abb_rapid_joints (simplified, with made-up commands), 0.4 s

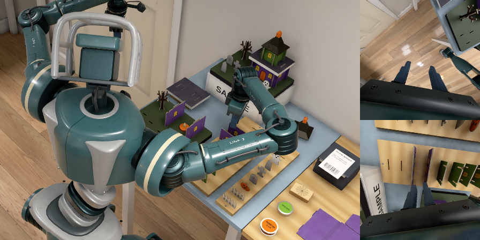R joints 106 42 -109 97 -79 81 -50, 485 -202 98, 0 0 -100, -98 -20 0, 16. L joints 96 57 -77 94 95 -108 -16, 470 314 198, 0 -1 -100, -82 -57 1, 48. Torso joints 328. Base. Camera -681 -666 1320, 61 36 -71, 58 -81 9
T_ROB_R: MoveAbsJ [106.4,42.1,-109.2,96.5,-78.7,80.7,-50.0], v10, fine, tool0;
T_ROB_R: g_MoveTo 16.2;
T_ROB_L: MoveAbsJ [95.8,56.6,-76.5,93.9,95.2,-108.0,-16.4], v10, fine, tool0;
T_ROB_L: g_MoveTo 47.7;
Set_torso [328.0];
Set_base [0.0,0.0,0.0];

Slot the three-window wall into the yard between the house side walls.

T_ROB_R: MoveAbsJ [105.5,43.6,-110.6,92.7,-78.9,79.8,-39.5], v100, fine, tool0;
T_ROB_L: MoveAbsJ [95.9,56.5,-76.5,93.8,95.2,-108.1,-16.4], v10, fine, tool0;
Set_base [-0.1,0.1,0.0];
